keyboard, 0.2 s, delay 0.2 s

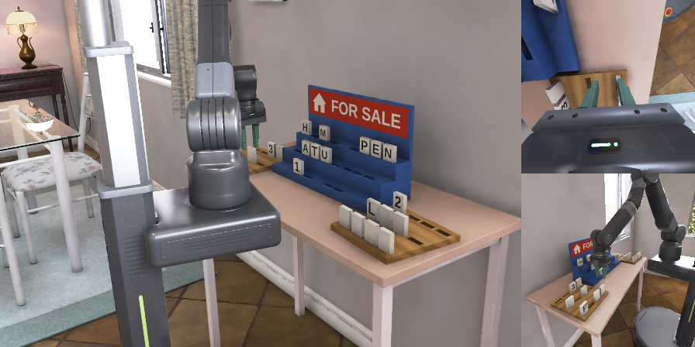R -59 504 1748, 1 100 0, -85 0 -53, 34. Base. Camera 1391, -2 33 94, 100 5 0

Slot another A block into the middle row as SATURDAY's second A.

> a7 f1 w3
